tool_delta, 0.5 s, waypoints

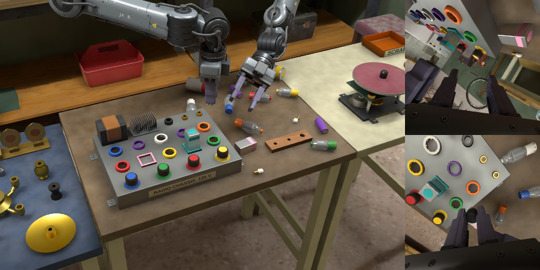R 35 711 1019, 0 100 -1, 15 1 99, 19. L 123 735 1030, -43 42 -80, 88 39 -27, 49. Base. Camera 880, 1 64 77, 100 -2 0

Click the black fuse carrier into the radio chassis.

R601510549499500451481 L510513520473530436500 B500500500
